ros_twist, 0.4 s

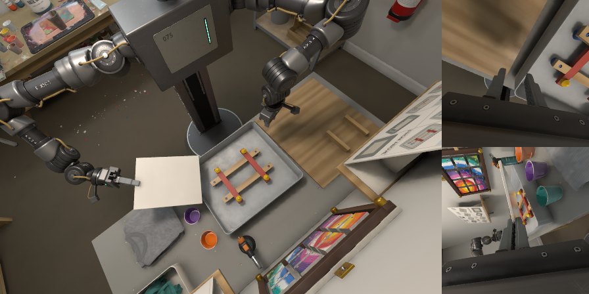R 386 -449 199, 63 71 -31, -14 -29 -95, 3. L 439 149 132, 0 0 -100, 34 -94 0, 36. Base. Camera 743 -169 915, -38 9 -92, 53 84 -14

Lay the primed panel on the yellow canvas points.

right_twist: {linear: {x: 0.000, y: 0.000, z: 0.000}, angular: {x: 0.00, y: 0.00, z: 0.00}}
right_gripper: {position: 0.000}
left_twist: {linear: {x: 0.001, y: 0.000, z: -0.001}, angular: {x: 0.00, y: 0.00, z: 0.02}}
left_gripper: {position: 0.036}
cmd_vel: {linear: {x: 0.000, y: 0.000}, angular: {z: 0.541}}
